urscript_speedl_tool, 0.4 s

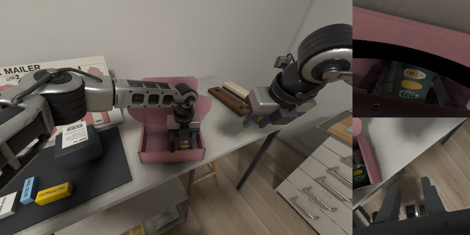R 213 255 281, 0 94 35, 100 0 1, 32. L 25 424 360, 0 100 0, 100 0 7, 68. Base. Head 0 40. Camera 1226, 0 64 77, 100 0 0

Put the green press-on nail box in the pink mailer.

speedl(in_tool([0.000, 0.000, 0.000, 0.00, 0.00, 0.00]), a=5) # right
rq_move(180) # right
speedl(in_tool([0.000, 0.000, 0.005, 0.00, 0.00, 0.00]), a=5) # left
rq_move(63) # left
set_base([0.000, 0.000, 0.000])
set_head([0.00, 0.00])
